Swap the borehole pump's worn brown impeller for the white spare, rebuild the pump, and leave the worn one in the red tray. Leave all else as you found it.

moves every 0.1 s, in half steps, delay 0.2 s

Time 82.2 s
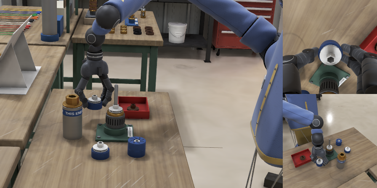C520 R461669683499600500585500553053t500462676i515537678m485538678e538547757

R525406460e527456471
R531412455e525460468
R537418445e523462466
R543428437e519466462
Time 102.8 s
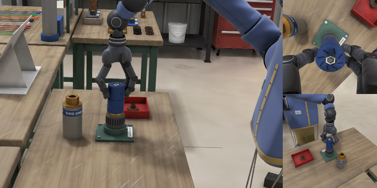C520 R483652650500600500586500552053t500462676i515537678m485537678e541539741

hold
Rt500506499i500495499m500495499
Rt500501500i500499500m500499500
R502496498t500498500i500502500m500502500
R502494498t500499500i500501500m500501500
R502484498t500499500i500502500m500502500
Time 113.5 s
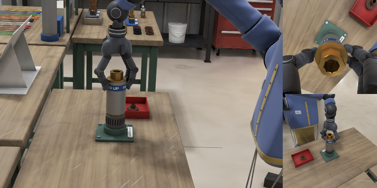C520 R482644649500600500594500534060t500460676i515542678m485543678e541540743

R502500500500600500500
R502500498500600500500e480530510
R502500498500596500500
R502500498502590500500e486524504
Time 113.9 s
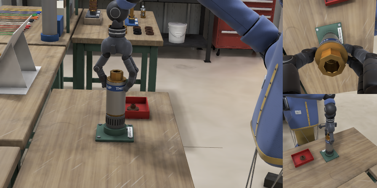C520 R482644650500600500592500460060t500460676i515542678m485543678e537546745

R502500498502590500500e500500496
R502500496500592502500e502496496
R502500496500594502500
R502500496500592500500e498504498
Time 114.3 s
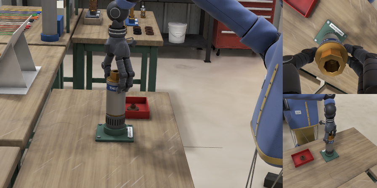C520 R483644650500600500545500410060t500460676i515542678m485543678e536547746

R502500496500588500500e504492492
R502500496502588500500e496504496
R500500496500588500500e488516500
R500500496500586500500e500496496
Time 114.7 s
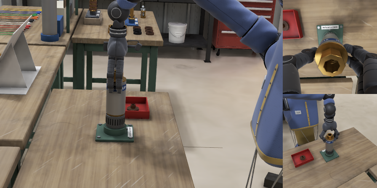C520 R483644650500600500477500403060t500460676i515542678m485543678e536548746

R500500496502590500500e502496494
R500506496502594500500t500529492i500478496m500478496e494510496
R498506496500586500500t500511498i500492499m500492499e504494494
R498506496500572500500t500499500i500501500m500501500e518468486
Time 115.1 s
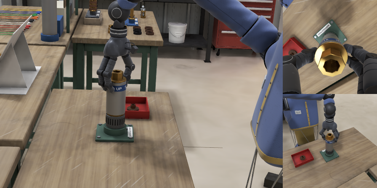C520 R484644650500600500421500438060t500460676i515542678m485542678e536548746

R500506498502544500500t500499500i500502500m500502500e516472486
Rt500498500i500504500m500504500
R500502498t500498500i500505500m500505500
Rt500495500i500505500m500504500
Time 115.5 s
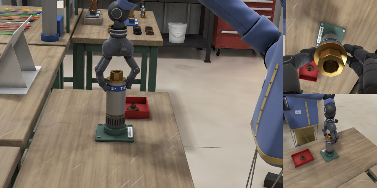C520 R483645650500600500403500478065t500456676i515544678m485544678e539543744

Ri500502500m500502500
Rt500496500
Rt500499500
R504496496
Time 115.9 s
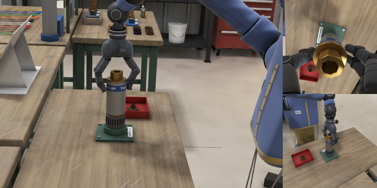C520 R483645650500600500403500477074t500451676i515548678m485547678e539543744

hold
hold
hold
R502498498500472500500e522470488
R502498500500440500500e532454483
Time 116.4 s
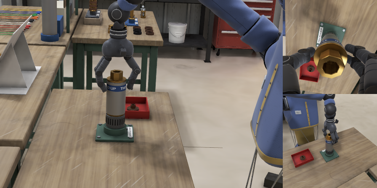C520 R484645650500600500403500477074t500451676i515548678m485547678e539542744

R502494500500418500500
R500498498500406500500e518474486
R500500500500408500500e512484492
R502498500500412500500
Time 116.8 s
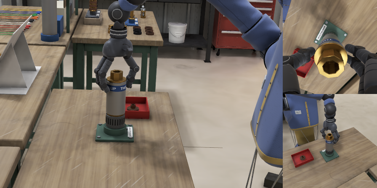C520 R484645650500600500424500435074t500451676i515548678m485547678e545534740

R500498498500412500500
R500496498500408500500e520478482
R500498498500402500500
R500496498500398500500e524472478
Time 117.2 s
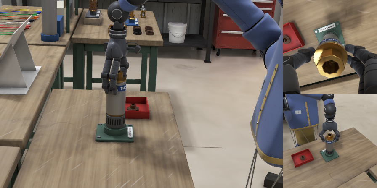C520 R483645650500600500482500402074t500451676i515548678m485547678e549529737

R500498498500396500500
R500496496500396500500e526470475
R500498496500396500500
R502496496500396500500e529472471
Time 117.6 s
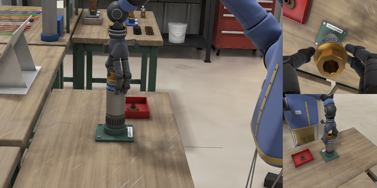C520 R483645650500600500556500417074t500451676i515548678m485547678e555523732

R502498498498396502500
R502498496498396502500e531474469
R502498496500394500500
R502496496500396500500
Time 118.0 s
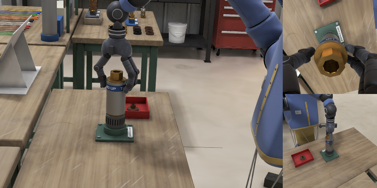C520 R483645650500600500598500482074t500451676i515548678m485547678e562516725

R502496496500396500500
R502496498500396502500e529480459
R502498498500396502500
R504496498500396500500e527484459
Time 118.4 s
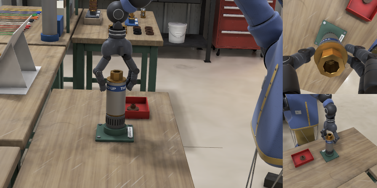C520 R483645649500600500582500558074t500451676i515548678m485547678e569511716

R504498498500396500500
R502498498498396500500e527488455
R502498498500398500500e521492458
R504496498500400500500e508498478
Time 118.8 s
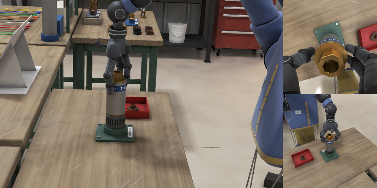C520 R483645649500600500517500599074t500451676i515548678m485547678e576507707

R504498498500404500500e498502498
R502498500500404500500e494504502
R502498500500406500500t500503500i500497500m500497500e494504504
R502496498500414500500t500505500i500495500m500495500e488506514
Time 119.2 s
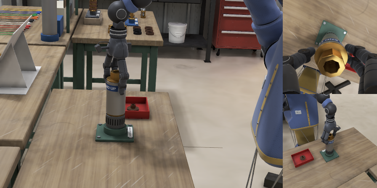C520 R483645649500600500445500584074t500451676i515548678m485547678e577506704

R502496498500428500500e486506514
R502498500500458500500t500505500i500495500m500495500
R502498496500488500500t500505500i500495500m500495500
R502498496500524500500t500501500i500500501m500499500
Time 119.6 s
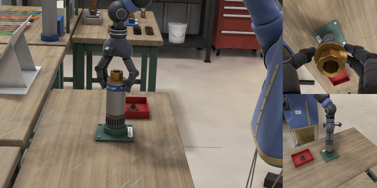C520 R483644650500600500408500539067t500455676i515544678m485544678e577507706

R502498496500556500500t500511498i500491499m500491499
R502500498500584500500t500524494i500481496m500480496
R502500498500600500500t500534489i500473493m500471493
R502498498500606500500t500533490
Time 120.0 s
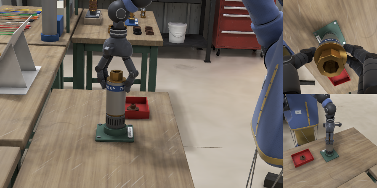C520 R483645649500600500421500561063t500457676i515542678m485543678e573508711

R502498496500608500500t500534489i500472493m500471493
R502498496500606500500
R502498498500608500500t500534490e463528533
R502498498500608498500
